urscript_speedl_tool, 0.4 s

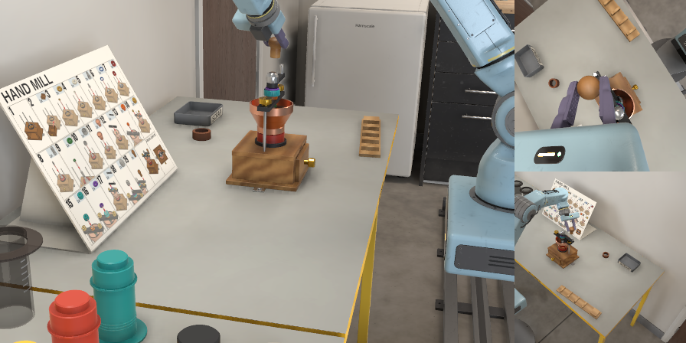R 55 274 1525, 41 71 57, 82 0 -58, 30. Base. Camera 1312, 1 35 94, 100 -2 0

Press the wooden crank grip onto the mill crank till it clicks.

speedl(in_tool([-0.008, 0.004, -0.001, 0.01, 0.03, -0.03]), a=5)
rq_move(255)
set_base([0.000, 0.000, 0.000])
